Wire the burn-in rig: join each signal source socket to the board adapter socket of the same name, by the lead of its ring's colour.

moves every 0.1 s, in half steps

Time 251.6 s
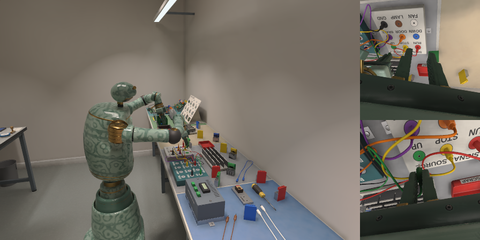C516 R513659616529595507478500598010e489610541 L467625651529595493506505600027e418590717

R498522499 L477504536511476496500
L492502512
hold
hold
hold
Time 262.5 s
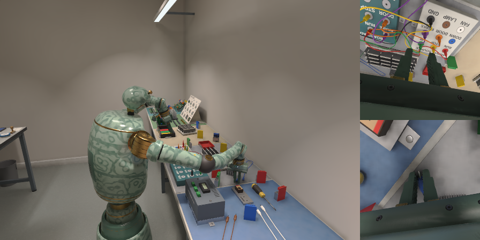C516 R585682531500600500410500543011e530625485 L483625602529595510470500595027e431581659

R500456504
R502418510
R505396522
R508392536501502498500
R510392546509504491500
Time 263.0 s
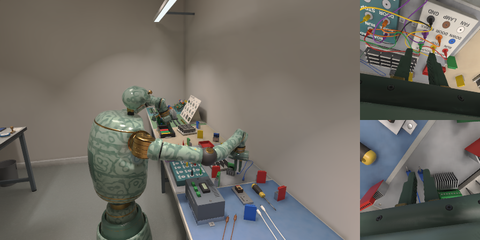C516 R586661536501600501410500544004e532615488 L483625602529595510470500595027e431581659

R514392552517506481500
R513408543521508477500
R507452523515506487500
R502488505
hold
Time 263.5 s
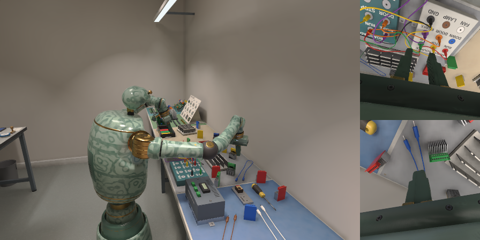C516 R589643545513598513413506549000e533609488 L483625602529595510470500595027e431581659

hold
R497504497500500500528
R492534483496500505500
R486570467491498509500
R483594459487498514500
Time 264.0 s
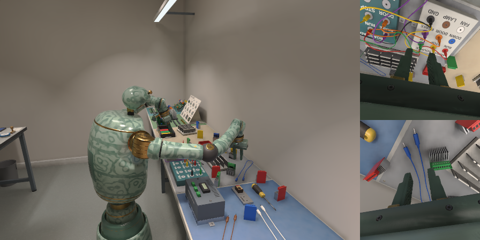C516 R587650542510599510412504548028e533612486 L483625602529595510470500595027e431581659

R481600454484498515500
R482584461488498512500
R486560472492498507500
R493532486496500505500
R498510495
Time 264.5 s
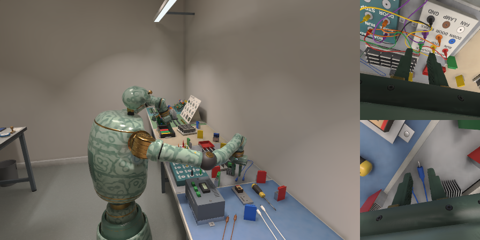C516 R584670533500600500412500547028e531621484 L483625602529595510470500595027e431581659

hold
hold
hold
hold
R500528500500502500500 L498500499500500500540
R499556502 L498500499500500500540
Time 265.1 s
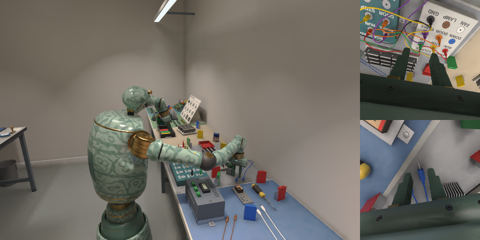C516 R584675533500600500412500547028e531622484 L483625602529595510470500595051e431581659

R499556502501502498500 L500500500500500500534
R500536500
R499516497
R498504499500500500472 L498498499
hold
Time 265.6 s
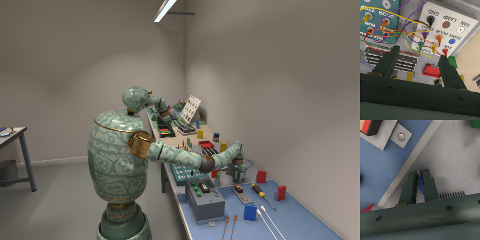C516 R584682533500600500412500548012e529626485 L483625602529595510470500595070e431581659

hold
hold
R500492500
R500456504
R502418510
R505396522
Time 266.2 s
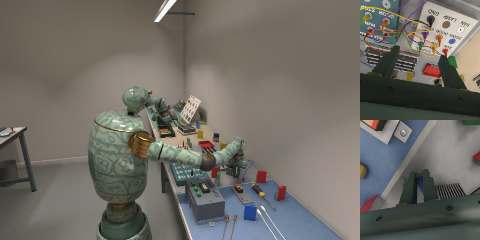C516 R584673534501600500412500548011e531622485 L483625602529595510470500595070e431581659

R509390535501500498500
R511390544509504491500
R515390550517506481500
R517390554528508471500
R519390555536512464500
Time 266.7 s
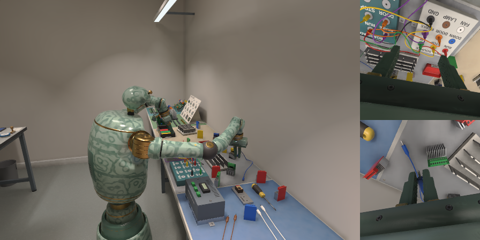C516 R588643547514598512415506552011e533609489 L483625602529595510470500595070e431581659

R519390555541512462500
R519386555547512460500
R517382549550512457500
R514376542552512458500
R511374534553510460500
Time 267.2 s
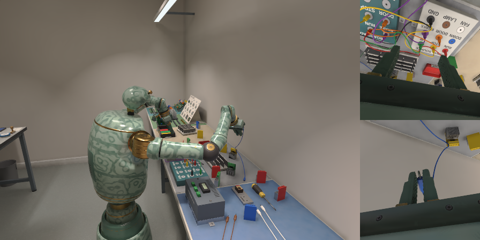C516 R593611560551573546425510566011e533608481 L483625602529595510470500595070e431581659

R508372526553508460500
R504370515550506461500
R501372507546504466500
R501384503539504472500
R499400502530502478500
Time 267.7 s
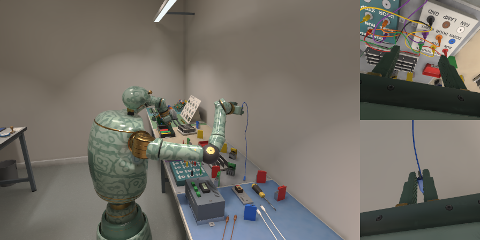C516 R594577564571528565432502573011e533609478 L483625602529595510470500595070e431581659

R499422502519502487500
R500440500510502493500
R500448500503500497500
R500450500
R498450499e500462509
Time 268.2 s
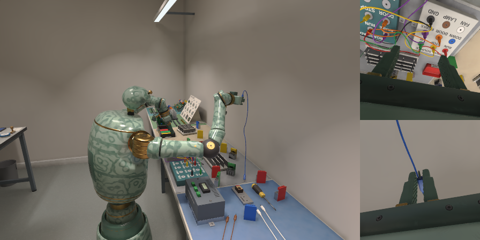C516 R594560564572517567432500573011e533603482 L483625602529595510470500595070e431581659

R498448499
R498450499
R498444499
R500420500
R500396500
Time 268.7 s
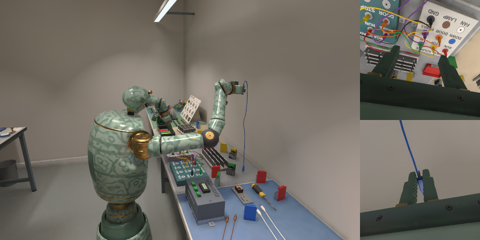C516 R594544564572517567432500573011e533590487 L483625602529595510470500595070e431581659

R498384499
R496392498501502498500
R492430499
R487472501
R483492503
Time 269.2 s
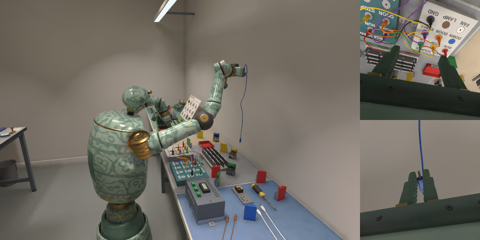C516 R592523565573517567432500574011e528573495 L483625602529595510470500595070e431581659

R476496505
R466494507
R460492511
R455492513
R450490515
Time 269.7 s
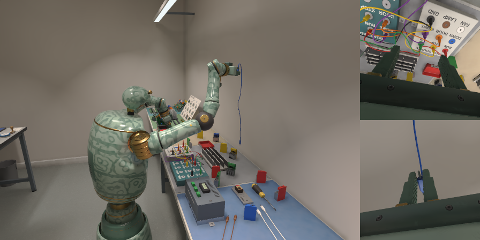C516 R583522567573517567433500574011e528573495 L483625602529595510470500595070e431581659

R442490516
R435488517
R428486518
R426486519
R423486520
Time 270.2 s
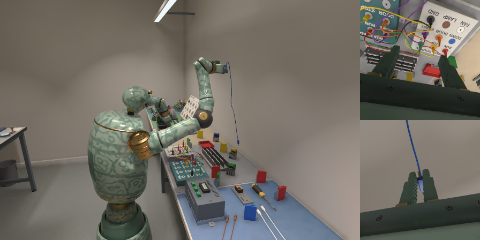C516 R566519572573517566433500574011e526571496 L483625602529595510470500595070e431581659

R423486520e487476509 L505500498500502500500
R427488520e485472509 L538500493499516497500
R433488518 L574502487498532495500
R442490516 L600504484498548490500
R448490514 L613504483498560486500
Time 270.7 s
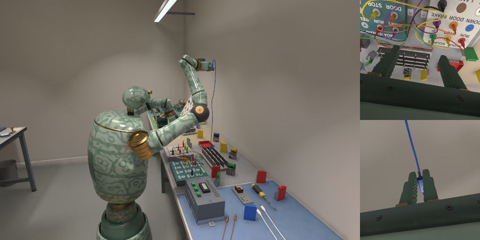C516 R547515577573517566433500574011e523564500 L497626600534594501492502600070e438589657

R455490513 L614504481497564481500
R458492510 L609502481500558480500
R466494507 L591502484501544483500e543560467
R473494506 L566502490500528489500
R478494505 L535500496499514493500
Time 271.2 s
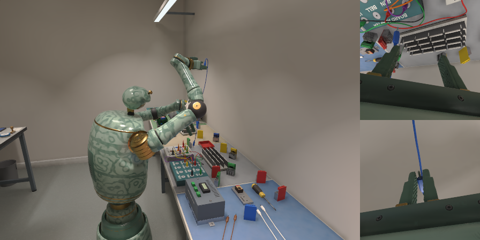C516 R537514579573517567432500574011e519560502 L523627596542589483536501593070e450605650

R483496503 L510498498
R488498501
hold
hold
R500498500 L500498500
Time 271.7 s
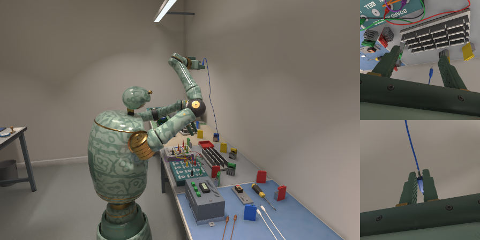C516 R535513580573517567432500574011e519559503 L524627596543588482538500592070e450606650

hold
hold
hold
hold
hold
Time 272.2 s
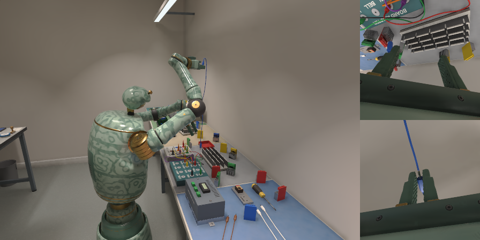C516 R535513580573517567432500574011e519559503 L524627596543588482538500592070e450606650

hold
hold
hold
hold
hold
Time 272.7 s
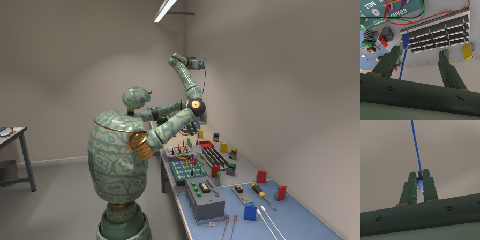C516 R535513580573517567432500574011e519559503 L524627596543588482538500592070e450606650

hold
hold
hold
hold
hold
